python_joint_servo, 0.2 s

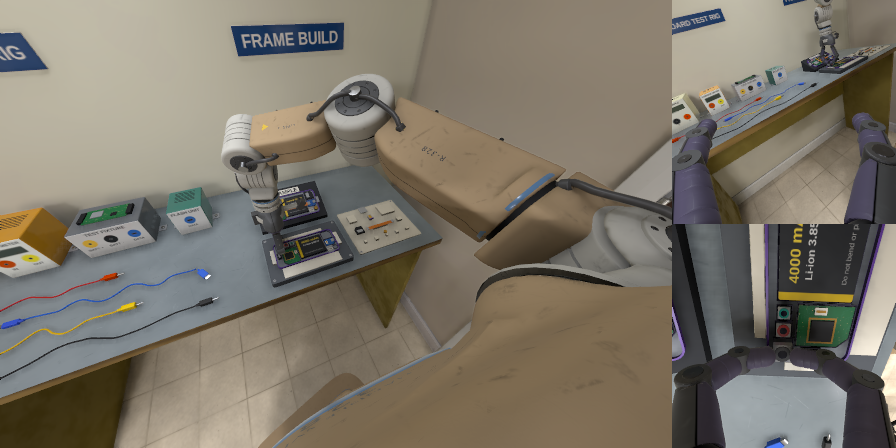R joints 101 3 -118 59 -70 21 -18, 488 -157 854, 1 0 -100, -97 25 -1, 11, tips 0 -15 130, 0 12 131. L joints 106 136 -114 94 -59 74 92, 171 484 980, 72 -70 -7, -69 -68 -25, 126, tips 0 75 146, 0 -74 147. Torso joints 461. Base. Head -37 45. Camera 87 -46 1332, 56 -42 -71, -60 -80 0
right.servo_j([1.761, 0.060, -2.063, 1.027, -1.225, 0.372, -0.317])
right.gripper.move(0.011)
right.move_thumb(0.000, -0.015, 0.130)
right.move_index(0.000, 0.012, 0.131)
left.servo_j([1.853, 2.377, -1.995, 1.644, -1.034, 1.291, 1.607])
left.gripper.move(0.126)
left.move_thumb(0.000, 0.075, 0.146)
left.move_index(0.000, -0.074, 0.147)
torso.move(0.461)
base.move(0.000, 0.000, 0.000)
head.move(-0.647, 0.794)

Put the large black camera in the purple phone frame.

right.servo_j([1.756, 0.057, -2.064, 1.024, -1.222, 0.370, -0.317])
right.gripper.move(0.000)
right.move_thumb(0.000, -0.012, 0.128)
right.move_index(0.000, 0.008, 0.129)
head.move(-0.645, 0.794)
